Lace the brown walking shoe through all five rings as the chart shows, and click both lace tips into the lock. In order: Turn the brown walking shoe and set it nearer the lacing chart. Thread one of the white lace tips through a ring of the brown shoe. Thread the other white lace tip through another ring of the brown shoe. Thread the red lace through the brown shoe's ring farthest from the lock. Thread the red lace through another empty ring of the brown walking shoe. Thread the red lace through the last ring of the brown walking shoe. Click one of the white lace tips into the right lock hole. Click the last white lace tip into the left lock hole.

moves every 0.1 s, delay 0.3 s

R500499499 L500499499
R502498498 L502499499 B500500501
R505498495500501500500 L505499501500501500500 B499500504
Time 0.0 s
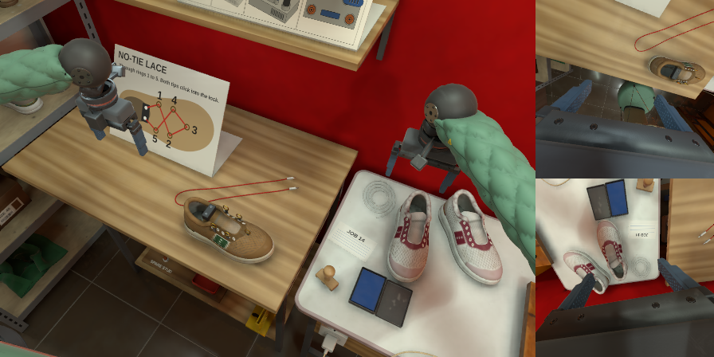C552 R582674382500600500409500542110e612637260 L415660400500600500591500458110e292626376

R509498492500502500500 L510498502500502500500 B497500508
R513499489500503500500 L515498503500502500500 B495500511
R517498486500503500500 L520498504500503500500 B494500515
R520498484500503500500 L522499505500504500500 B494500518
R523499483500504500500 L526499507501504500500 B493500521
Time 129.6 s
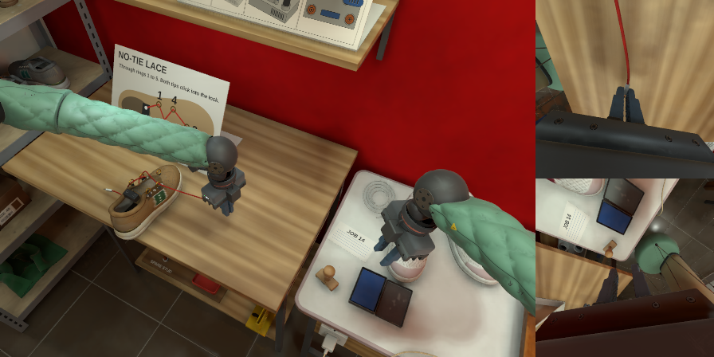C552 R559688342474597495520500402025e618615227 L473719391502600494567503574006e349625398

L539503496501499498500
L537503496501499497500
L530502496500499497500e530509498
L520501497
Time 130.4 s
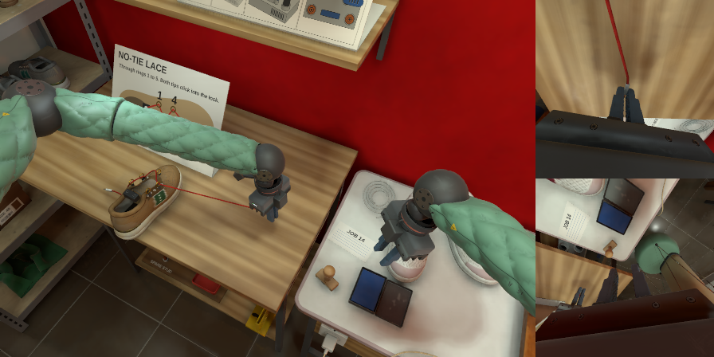C552 R559688342474597495520500402025e618616227 L502722389507600494565500576006e376631398

hold
hold
hold
hold
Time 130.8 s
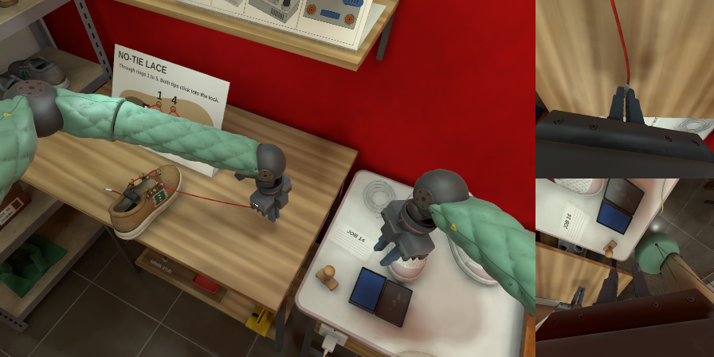C552 R559688342474597495520500402025e618616227 L502722389507600494565500576006e377631398

L499498499
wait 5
L507500497
L516501495
L524502492
L528501492
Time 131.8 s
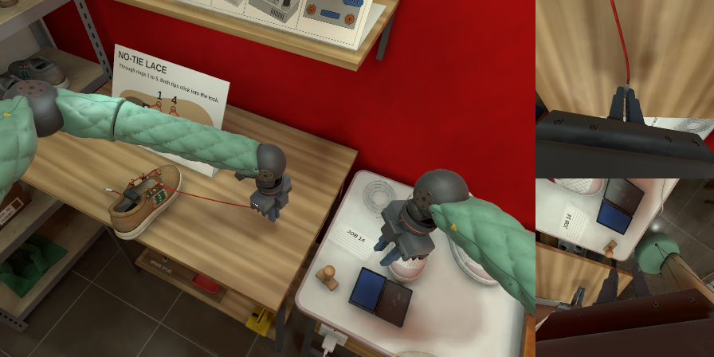C552 R559688342474597495520500402025e618616227 L502722389507600494565500576006e377631398

L530502491e536509493
L529502492e536508492
L529502492e534507492
L529503491e534510491
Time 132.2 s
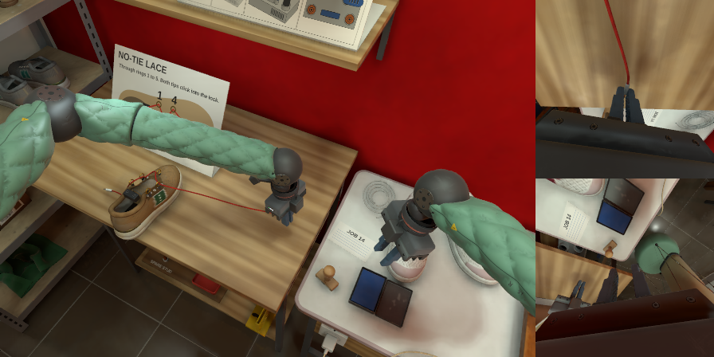C552 R559688342474597495520500402025e618616227 L513724386507600494565500576006e386634396

L524502493e529508492
L517500495e522506493
L508499497e514507495
hold
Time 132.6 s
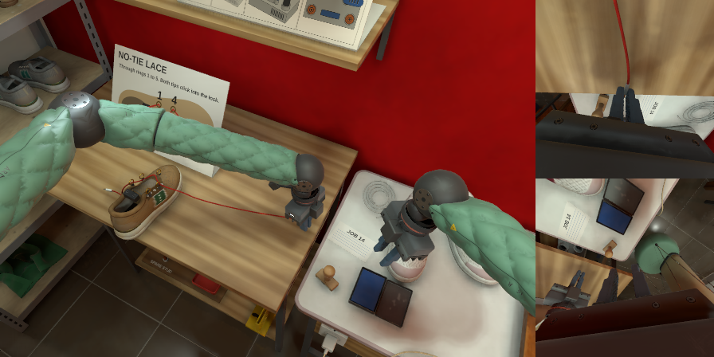C552 R559688342474597495520500402025e618616228 L525726383507600494565500576006e398635394

L499498499
hold
hold
hold
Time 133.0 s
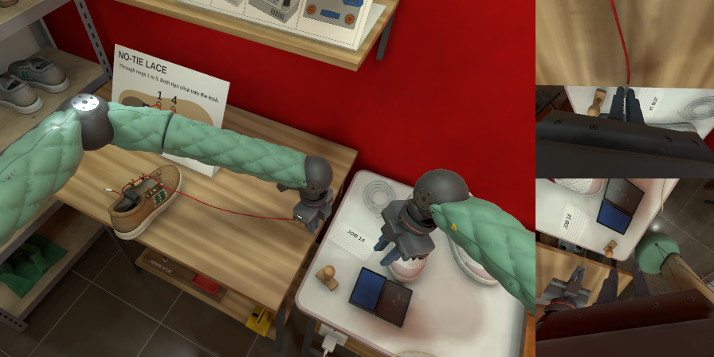C552 R559688342474597495520500402025e618615228 L528726382507600494565500576006e402636392

hold
hold
hold
hold
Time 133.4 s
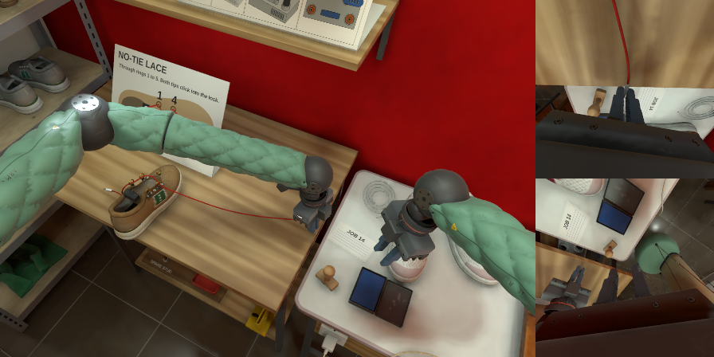C552 R559688342474597495520500402025e618615228 L529726382507600494565500576006e403636392

hold
hold
hold
hold
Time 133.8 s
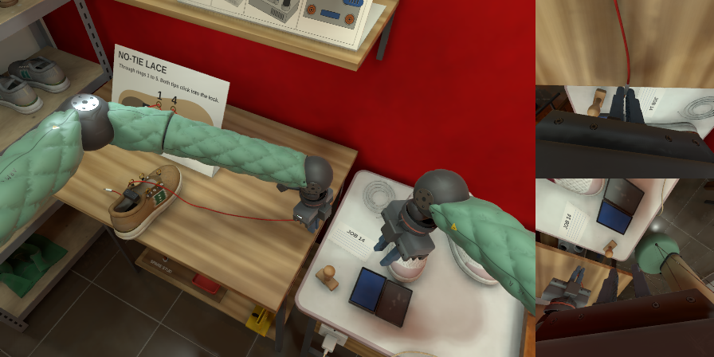C552 R559688342474597495520500402025e618615228 L529726382507600494565500576006e403636392

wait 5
L497504500
L495509501
L494513501
L495512501
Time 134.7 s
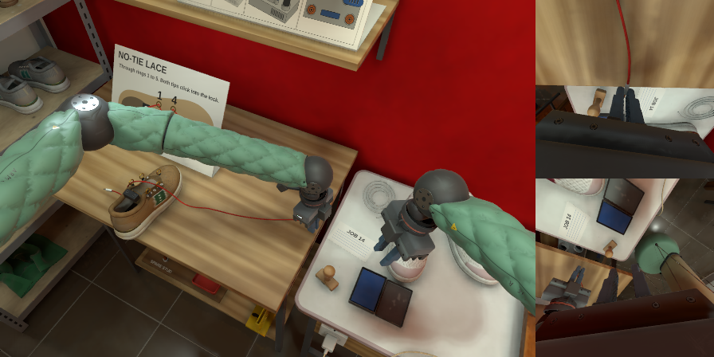C552 R559688342474597495520500402025e618615228 L529726382507600494565500576006e403636392

L496511500
L498508500500500500518
L499504500
hold
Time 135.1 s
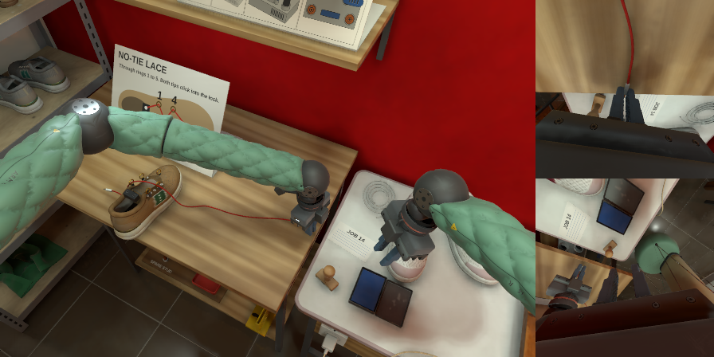C552 R559688342474597495520500402025e618615228 L527731382507600494565500576006e402639392

hold
L499498499
hold
hold
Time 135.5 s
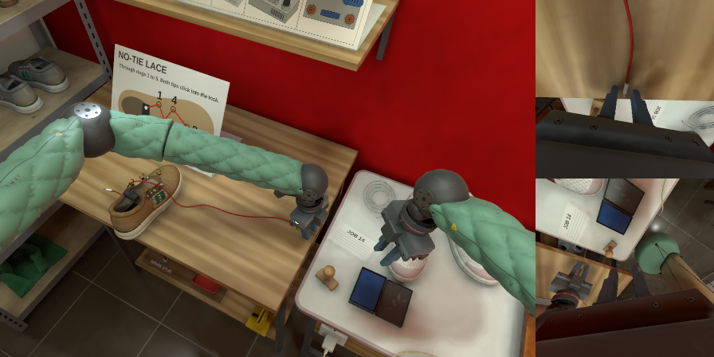C552 R559688342474597495520500402025e618615228 L527734383507600494565500576024e402641392

hold
L494493504502500501500
L489489508503500503500e502489501
L485489511504499505500
L485495510504500505500
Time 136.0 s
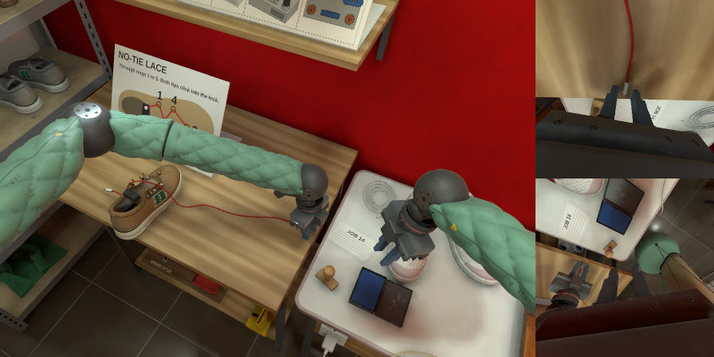C552 R559688342474597495520500402025e618615228 L527733383507600494565500576024e402641392

L490498506503500503500
hold
hold
hold
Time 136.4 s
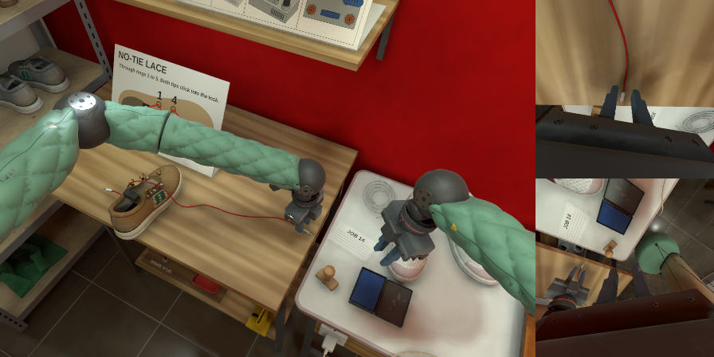C552 R559688342474597495520500402025e618616228 L521731387501600499565500576024e401635393

L499498500
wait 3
L499502498500497500500
L499506498500495500500
L499508498500496500500
L499507499
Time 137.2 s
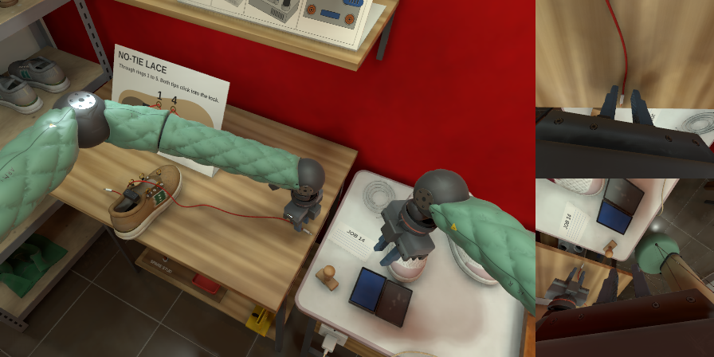C552 R559688342474597495520500402025e618616228 L521731387501600500565500576024e400635393

hold
hold
L498501499500500500497
hold
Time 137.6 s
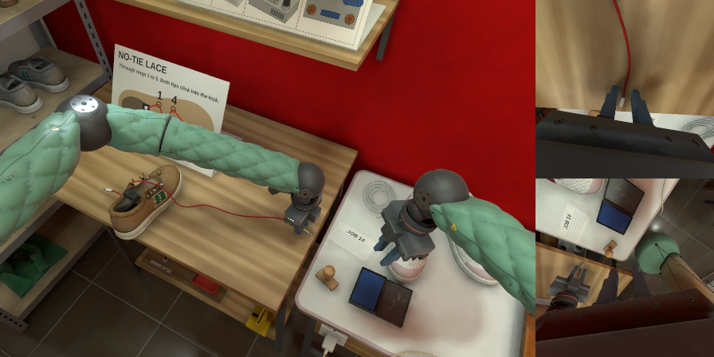C552 R559688342474597495520500402025e618616228 L521734387500600500561500579024e401637393

hold
L499501500500500500497
hold
L499501500500500500497
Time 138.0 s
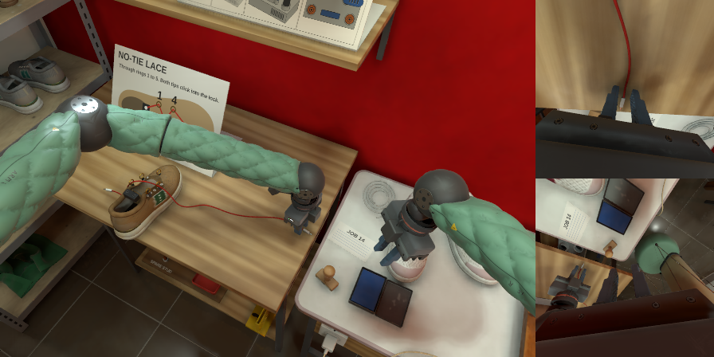C552 R559688342474597495520500402025e618616228 L521734387500600500561500579020e401637393

hold
L499501499500500499497
hold
L499501499500500500497
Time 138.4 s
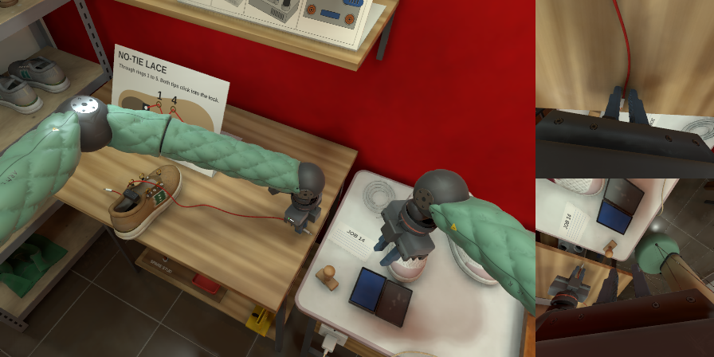C552 R559688342474597495520500402025e618616228 L521734387500600500561500579015e401637393

hold
L499501499500500500497
hold
hold
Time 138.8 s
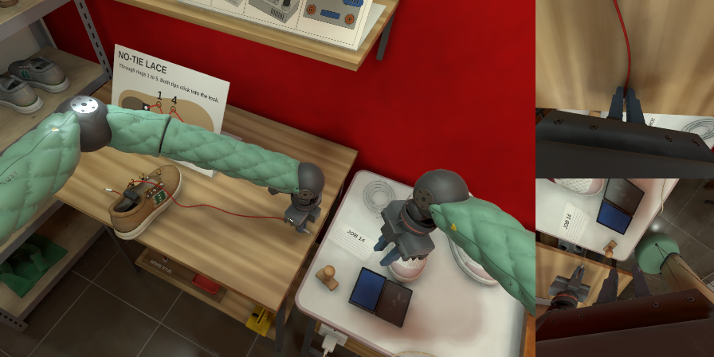C552 R559688342474597495520500402025e618616228 L521734387500600500561500579007e401637393

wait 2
L500492499498500501507
L500483498496500502500
L499473497494505503500e506492499
L496470496494512503500
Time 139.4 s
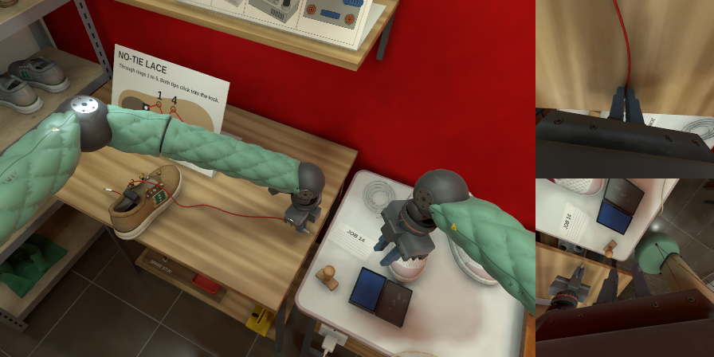C552 R559688342474597495520500402025e618616228 L521734387500600500561500579005e401637393

L495475496495524500500
L494484496497535497500
L493489497497542495500e495501501
L492490496497543495500e496499501
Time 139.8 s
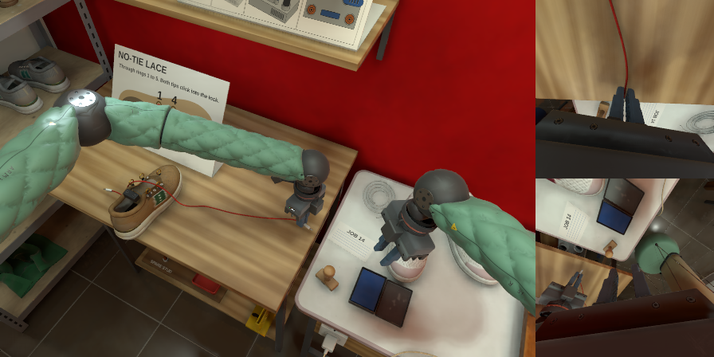C552 R559688342474597495520500402025e618616228 L521724386496600492569509572006e401633393

L491490497496542496500
L489490497496543497500
L486491497495542498500e497504500
L484491498495542498500e498503500
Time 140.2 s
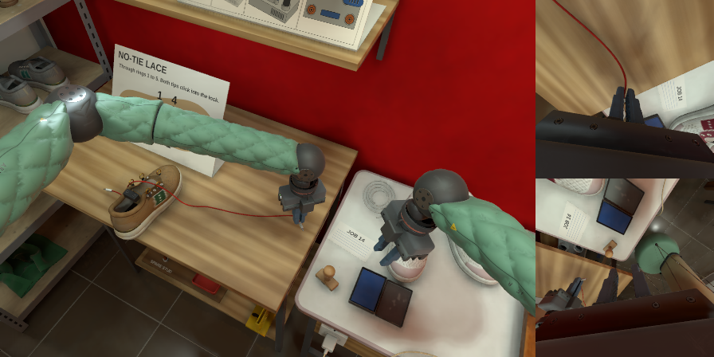C552 R559688342474597495520500402025e618616228 L518720385497599490598505521006e398632394

L479490501496542497500e489499502
L471490504497543495500e481499504
L462488509498542494500e467497506
L454489513498542493500e459499505
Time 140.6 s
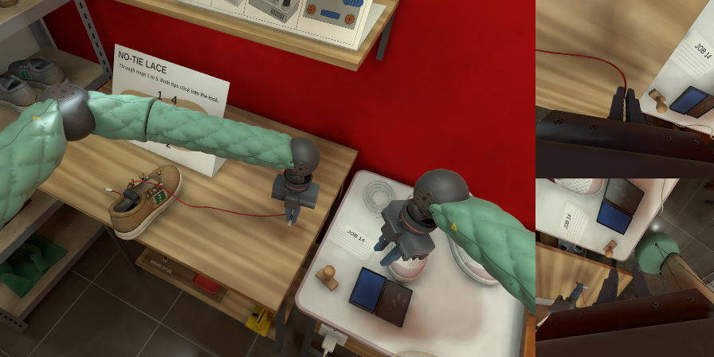C552 R559688342474597495520500402025e618615228 L513716384493599486592501461006e394631395

Re500498505 L449489515497543493500e452502504
L448489515495542493500e452501502
Re500504507 L448492514494542494500e456502501
L449489515494542495500
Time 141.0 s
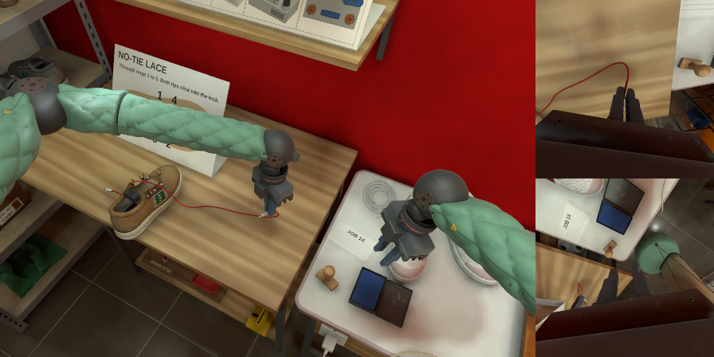C552 R559687342474597495520500402025e618616228 L497712389494599487553492416006e379629398

L447490515493543496500
L447489517493541497500
L447489519493534498500e467496496
L448490522495526499500e467494495
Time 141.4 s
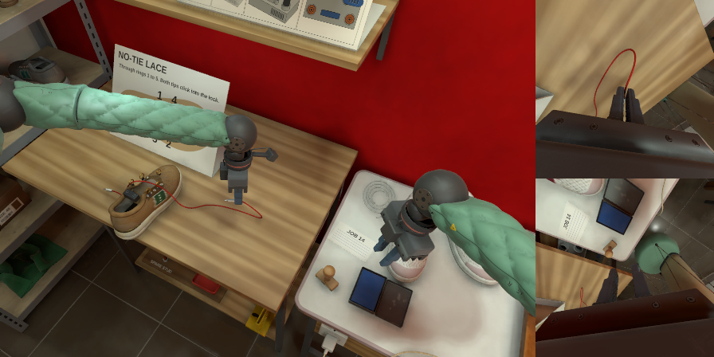C552 R559688342474597495520500402025e618616227 L476709395494598482495482402006e358628398

L449489527497515500500e467493494
L448490531e464496492
L449490533e468496492
L449491533e468495491
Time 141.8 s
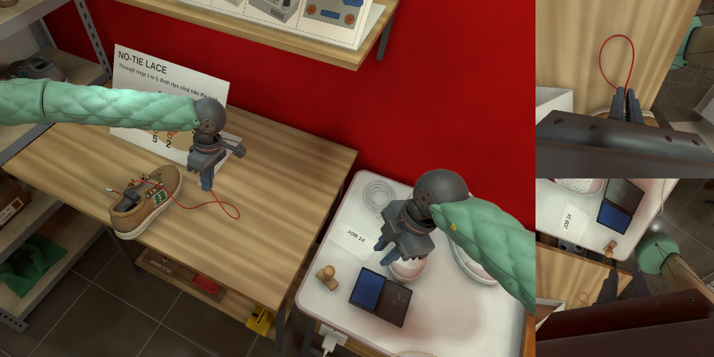C552 R559688342474597495520500402025e618615227 L454705403488597478453475416006e340626396

L453492531e472497491
Re500499507 L459494527501499500500e478498492
L477505512
L498518495
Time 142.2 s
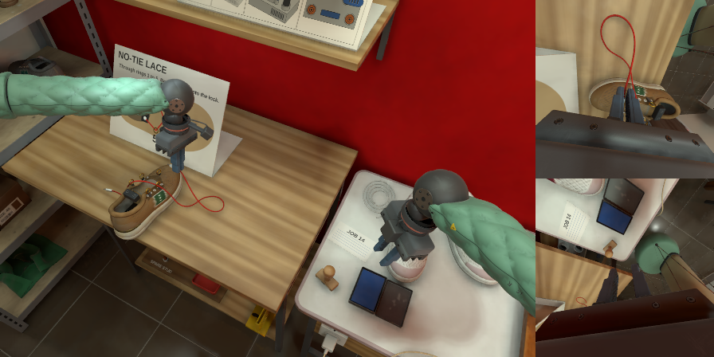C552 R559688342474597495520500402025e618616227 L434702417487597477451474417006e324623392

L509518489
L509514490
L504507493
L500501497
